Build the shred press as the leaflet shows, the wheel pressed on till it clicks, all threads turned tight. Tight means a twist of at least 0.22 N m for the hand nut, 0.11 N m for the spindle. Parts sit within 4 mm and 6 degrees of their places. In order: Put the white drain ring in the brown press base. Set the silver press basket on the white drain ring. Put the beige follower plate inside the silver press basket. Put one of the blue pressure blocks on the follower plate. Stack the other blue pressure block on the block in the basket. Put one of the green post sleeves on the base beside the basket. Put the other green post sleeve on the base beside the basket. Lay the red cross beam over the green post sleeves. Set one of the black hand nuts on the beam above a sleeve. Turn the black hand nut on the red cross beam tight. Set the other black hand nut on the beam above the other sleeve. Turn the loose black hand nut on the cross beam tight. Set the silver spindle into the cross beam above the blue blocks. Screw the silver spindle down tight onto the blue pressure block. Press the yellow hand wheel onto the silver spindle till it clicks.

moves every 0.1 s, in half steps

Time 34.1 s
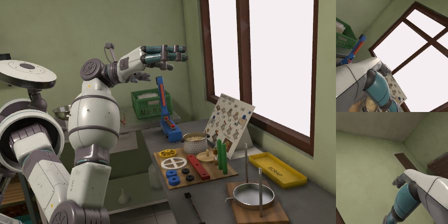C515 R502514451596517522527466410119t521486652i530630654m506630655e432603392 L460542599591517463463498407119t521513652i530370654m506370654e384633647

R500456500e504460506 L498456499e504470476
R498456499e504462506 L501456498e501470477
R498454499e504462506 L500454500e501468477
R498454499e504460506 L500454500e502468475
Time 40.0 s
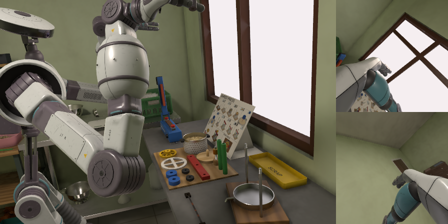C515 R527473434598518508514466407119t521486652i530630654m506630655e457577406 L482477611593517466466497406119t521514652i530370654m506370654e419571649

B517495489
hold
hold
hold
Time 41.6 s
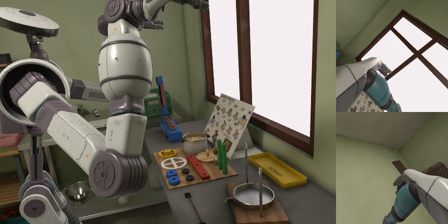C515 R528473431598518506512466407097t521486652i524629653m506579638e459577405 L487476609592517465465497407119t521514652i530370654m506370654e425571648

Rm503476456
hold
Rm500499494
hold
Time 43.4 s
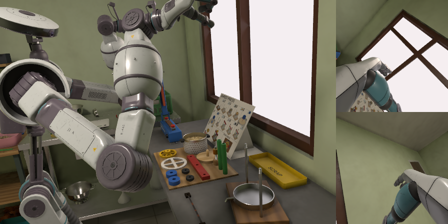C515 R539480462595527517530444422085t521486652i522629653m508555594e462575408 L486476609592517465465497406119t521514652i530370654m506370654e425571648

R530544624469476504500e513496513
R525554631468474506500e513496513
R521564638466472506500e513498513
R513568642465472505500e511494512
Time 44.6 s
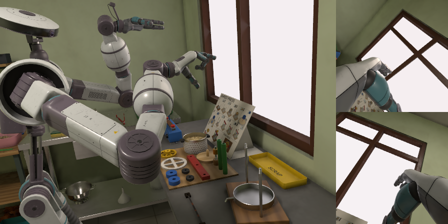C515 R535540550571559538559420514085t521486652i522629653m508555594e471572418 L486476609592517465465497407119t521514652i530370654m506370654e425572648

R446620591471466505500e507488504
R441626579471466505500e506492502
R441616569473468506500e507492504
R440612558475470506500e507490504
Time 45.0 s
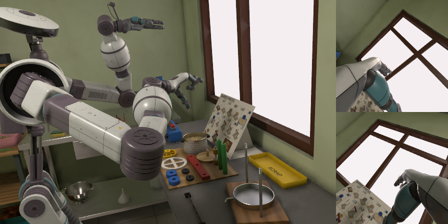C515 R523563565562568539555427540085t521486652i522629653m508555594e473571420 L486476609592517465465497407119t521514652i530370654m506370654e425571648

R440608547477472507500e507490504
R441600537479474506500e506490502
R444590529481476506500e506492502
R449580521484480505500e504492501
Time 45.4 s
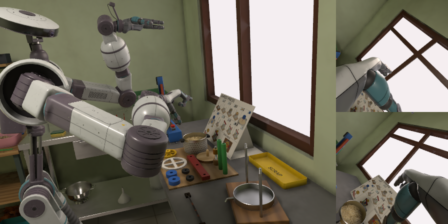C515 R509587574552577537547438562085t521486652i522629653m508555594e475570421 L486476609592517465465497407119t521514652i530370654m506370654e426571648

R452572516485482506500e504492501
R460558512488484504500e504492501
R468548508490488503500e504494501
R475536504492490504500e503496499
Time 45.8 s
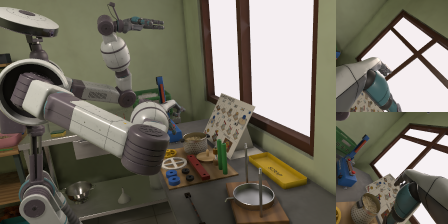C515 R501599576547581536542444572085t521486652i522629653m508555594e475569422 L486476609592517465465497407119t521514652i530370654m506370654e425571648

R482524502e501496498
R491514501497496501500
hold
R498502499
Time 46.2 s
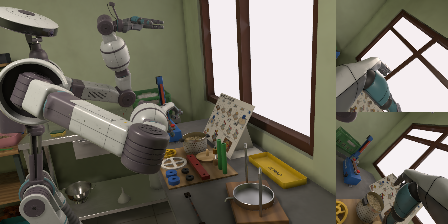C515 R499602577545582536540446574085t521486652i522629653m508555594e475568422 L486476609592517465465497407119t521514652i530370654m506370654e425571648

hold
hold
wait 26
R494508498497500501500t500502501i499490502
R489518496492502504500t500506501i499487502
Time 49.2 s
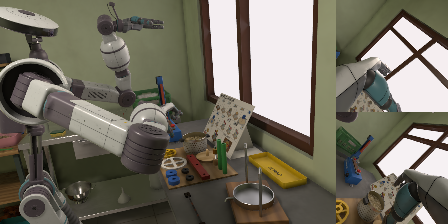C515 R498603576545583535541447574082t521487652i521624654m508555594e475568422 L486476609592517465465497407119t521514652i530370654m506370654e425571648

R480530495485504508500t500509501i500486501
R472536495476504509500t500511501i500488500
R466538495469506511500t500511501i500489500
R465538497466506512500i500490497
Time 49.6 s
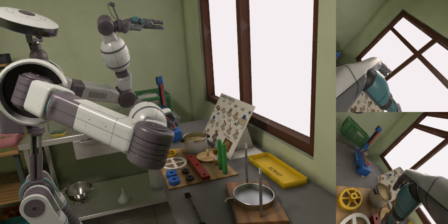C515 R491611574540590517547464581060t522501654i521607654m508555594e479568428 L486476609592517465465497407119t521514652i530370654m506370654e425571648

R469540498464506513500t500504498i501490491e534490562
R473544499464508513500t500506499i502490486e534492568
R478548501466508512500t500509500i503491485e529498569
R485552501469506511500t500509499i502491490
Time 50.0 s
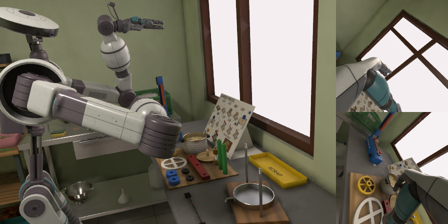C515 R486620573533594495552486584047t522507653i524594640m508555593e485567441 L486476609592517465465497406119t521514652i530370654m506370654e425571648

R494546500476504509500t500510492i501496495
R500538500484502505500t502511484i501497498
R505528497490502503500t502511482i500499500
R503524497t501510487i500499500
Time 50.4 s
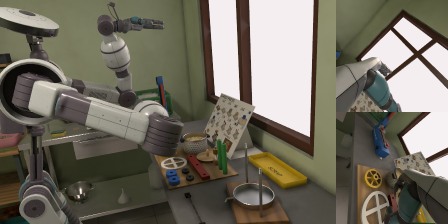C515 R485629572528594482554500584030t524522639i525589635m508555593e487569448 L486476609592517465465497407119t521514652i530370654m506370654e425571648

R503518497t499504502i500494499m500500498
R503516497t500497502i500499500m500500499
R503510499t501500498i500501500
hold
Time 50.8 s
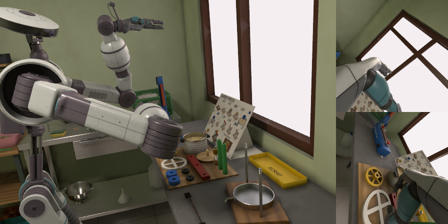C515 R486632571528594481554501584026t524524637i525587635m508555592e486571448 L486476609592517465465497407119t521514652i530370654m506370654e425571648

Rt500503496
Rt500502499
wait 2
R501518496e497500495
R504536493e494508492
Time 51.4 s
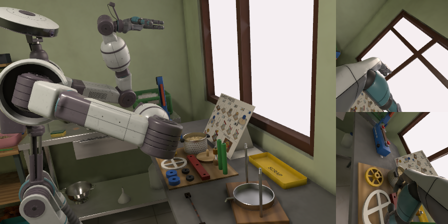C515 R486633571528594481554500584024t524527633i525589635m508555592e486571447 L486476609592516465465497407119t521514652i530370654m506370654e425571648

R506550489e489518488
R506558489500498500500e487524487
R507554492e487522489
R506552494e488520492
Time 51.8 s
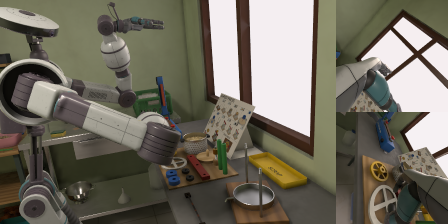C515 R488645569528594481554501584024t524527633i525589635m508555592e483575445 L486476609592517465465497407119t521514652i530370654m506370654e425571648

R506546494e490516492
R506540494e491514495
R506530496e493512496
R503520497e497508497
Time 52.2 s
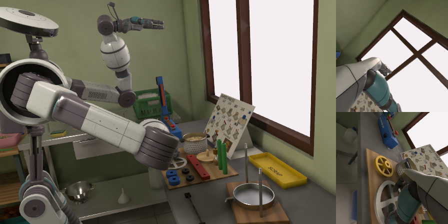C515 R489652568528594482553500585023t524528632i525589635m508555592e481578444 L486476609592516465465497407119t521514652i530370654m506370654e425571648

R503516499
R504514499
hold
Rt503498503
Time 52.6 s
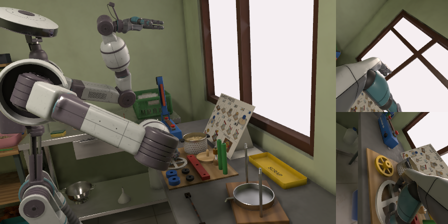C515 R489653568528594482553501585022t522529631i525589635m508555592e482578444 L486476609592517465465497407119t521514652i530370654m506370654e425572648

Rt503498504
Rt503497504
Rt502498504i500499501
R503510499t502502503i501495501
R503508499
R503506497t502503502i501494499
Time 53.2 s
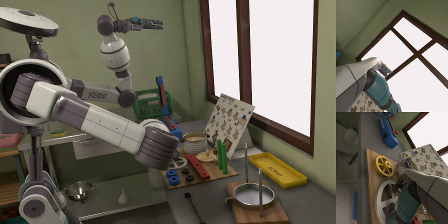C515 R489653568528594482553501585020t523530632i525587636m508555592e482578444 L486476609592517465465497407119t521514652i530370654m506370654e425572648

R503504497i501494499
Rt501502501i500494499
Rt501502501i500499499
Rt501502501
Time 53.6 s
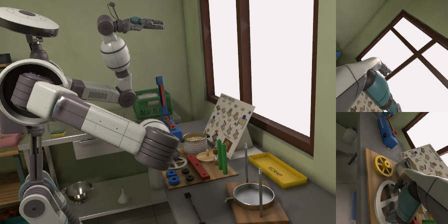C515 R489653568528594482554500584016t523533632i525584636m508555592e482578444 L486476609592517465465497407119t521514652i530370654m506370654e426572648

Rt501502501
Rt501502502
Rt501502502
Rt501502501i500499500
Rt501502501
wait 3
Rt501501501
Rt501500500i501496498m500500499
Rt501504499i501492497m500500496
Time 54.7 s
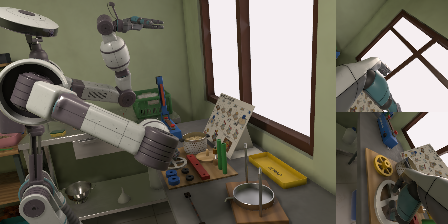C515 R489653568528594482553500585013t523537632i525585636m508555592e482578444 L486476609592516465465497407119t521514652i530370654m506370654e425571648

R500504500t502507498i502488496
Rm500500496
R500498500t501506499i501492498m500500496
R500482500t501505499i501495498m500500496
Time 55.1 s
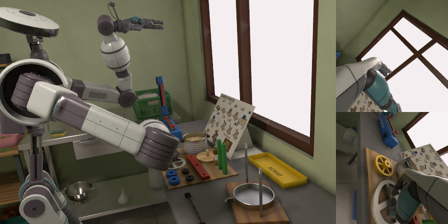C515 R489653568528594482553501584000t525544630i527574632m508555587e482578444 L486476609592517465465497407119t521514652i530370654m506370654e426571648

R501464498t500503500i500497500m500500496
R508458484t500505500i500496500m500500496
R515462467t499494504i499505504m500499500
R513476473500502500500t499497504i499502504m500500510
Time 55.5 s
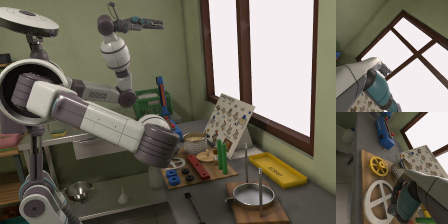C515 R490646566529594482554500584000t525548630i528570632m508555582e482574440 L486476609592516465465497407119t521514652i530370654m506370654e426571648

Rt499501503i500499503e501486492
hold
Rt500505500i501495500
Rt500505500i500495500
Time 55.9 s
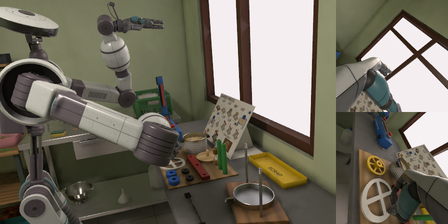C515 R491644563529594482554500584000t524548634i527570636m508555593e482572439 L486476609592516465465497407119t521514652i530370654m506370654e425571648

Rt500501499i500498499
Rt501506497i501494497m500500497
Ri501494496
R495502503500498500500t501497499i500503499
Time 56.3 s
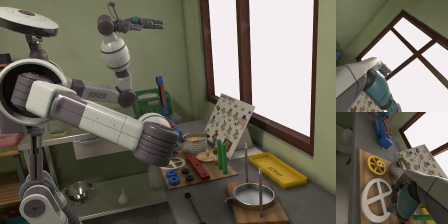C515 R491644563529594482554500584000t524551633i528567635m509555591e482572439 L486476609592517465465497407119t521514652i530370654m506370654e425571648

R492504506500496500500t500485502i498515500m500500501
R492504506500496500500t500480502i497521501m500500502
R492504506500496500500t500481501i498517501m500500502
R492502506500496500500m500500502
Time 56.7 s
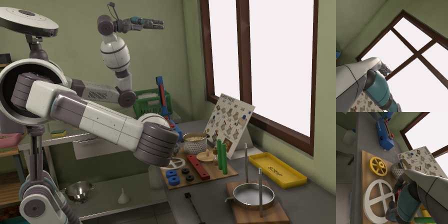C515 R490644564529594482552500585013t524535634i526583635m509555592e482573439 L486476609592517465465497407119t521514652i530370654m506370654e425571648

R492502506500496500500t500495499
R494502506
R492504506500496500500
R492504506500496500500
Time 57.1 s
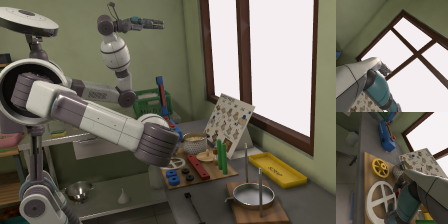C515 R488645566530594483549500587023t524528633i525588635m509555593e482573440 L486476609592517465465497407119t521514652i530370654m506370654e425571648

R492502506500496500500
R492502506500496500500
R492502506500496500500
R494504506500496500500
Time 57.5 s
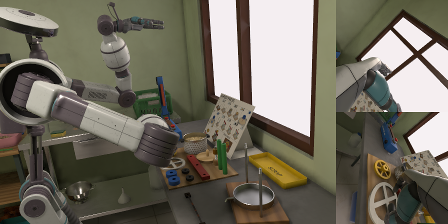C515 R486645567530594484547500588023t524528633i525588635m509555593e482574441 L486476609592517465465497407119t521514652i530370654m506370654e425571648

R494502506
R497502503500498500500
hold
R500500500
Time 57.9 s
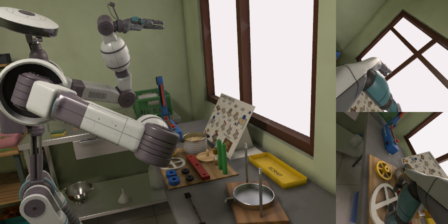C515 R486646568531594484545500589023t524528633i525588635m509555593e482574441 L486476609592517465465497407119t521514652i530370654m506370654e425571648

hold
hold
R503514499
R506528496
R508536494e495508496
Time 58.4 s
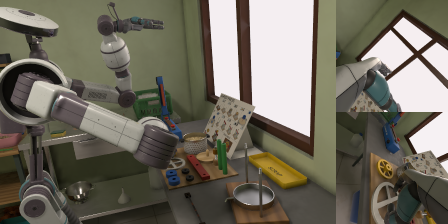C515 R486649567531594484545500589023t524528633i525588635m509555593e481575441 L486476609592517465465497407119t521514652i530370654m506370654e425572648

R508534496
R505526497
R503520499
R502510501
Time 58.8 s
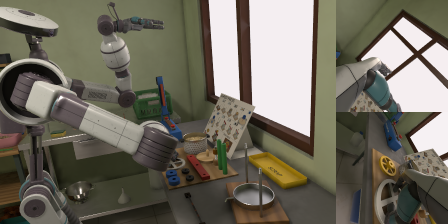C515 R487654567531594484545500589023t524528633i525588635m509555593e481577441 L486476609592516465465497407119t521514652i530370654m506370654e425571648

hold
hold
R501506498i499501500
Rt500502500i500499500
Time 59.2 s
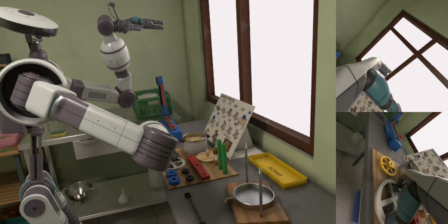C515 R487654567530594484545500589023t524528633i525588635m509555593e481577441 L486476609592517465465497407119t521514652i530370654m506370654e425572648

R501504498t500505500i500495500
hold
R500502500i500500501
R500500500t501499500i500499500
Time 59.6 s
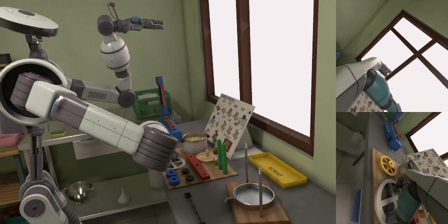C515 R487654567530594484546500589019t523530633i525585635m509555593e481577441 L486476609592517465465497407119t521514652i530370654m506370654e425572648

Rt501503499i501496498m500500498
Rt501507498i501491497m500499496
Rt502510497i502489496
Ri501492497m500500496
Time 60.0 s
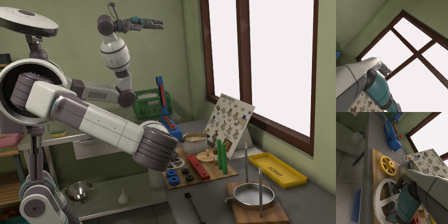C515 R487654567530594484545500589013t524534632i526580634m509554589e481577441 L486476609592517465465497407119t521514652i530370654m506370654e425571648

Rt501509498i501492498m500500496
Rm500500496
Rt501510497i501491497m500500496
Rm500500496
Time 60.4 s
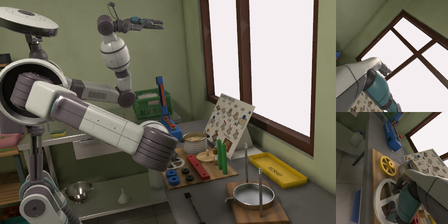C515 R487654567530594484545500589012t524535633i526580634m509554584e481577441 L486476609592517465465497407119t521514652i530370654m506370654e425571648

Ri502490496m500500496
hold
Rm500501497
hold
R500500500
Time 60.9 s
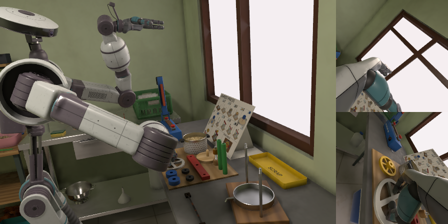C515 R487654567530594485545500589012t524535633i526580634m509555579e481577441 L486476609592517465465497407119t521514652i530370654m506370654e425572648

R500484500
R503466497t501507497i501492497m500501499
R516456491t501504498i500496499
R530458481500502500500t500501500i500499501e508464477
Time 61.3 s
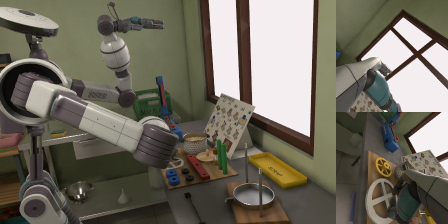C515 R489647565531594485545500589004t525540631i527574633m509556579e481574439 L486476609592516465465497407119t521514652i530370654m506370654e425571648

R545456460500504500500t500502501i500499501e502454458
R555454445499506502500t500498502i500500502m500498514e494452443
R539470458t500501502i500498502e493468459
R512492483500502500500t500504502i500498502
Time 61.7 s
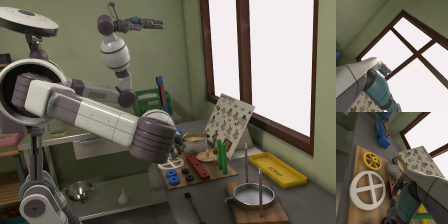C515 R498640557529594484548500588002t525541633i527573635m509554591e481565430 L486476608592517465464497407119t521514652i530370654m506370654e425571648

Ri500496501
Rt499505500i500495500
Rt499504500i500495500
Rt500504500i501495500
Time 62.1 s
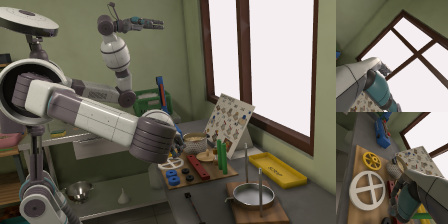C515 R498639557530594484548500588000t524547634i527567636m509554592e481566430 L486476609592516465465497407119t521514652i530370654m506370654e425571648

Rt500500499i500503500
R495502503501500503500t500495500i499507500
R488504511503498505500t500491500i498511500
R484506516504498508500t500489500i498511500
